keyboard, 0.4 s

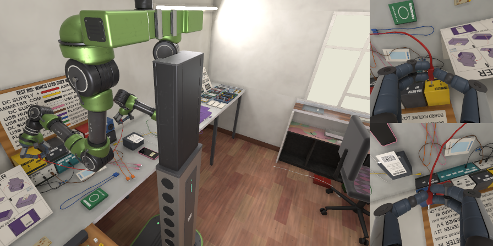R -405 654 1122, -46 88 15, -61 -19 -77, 4, tips 0 -14 128, 12 7 131, -12 7 131. L -703 655 759, 0 100 0, -75 0 -66, 5, tips 0 11 127, 12 -11 130, -12 -11 131. Base. Camera 1757, 1 50 86, 100 -2 0

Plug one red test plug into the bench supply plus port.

R> a2 s1 x4 L> a2 f1 s1 x5 B 42 6 7.6
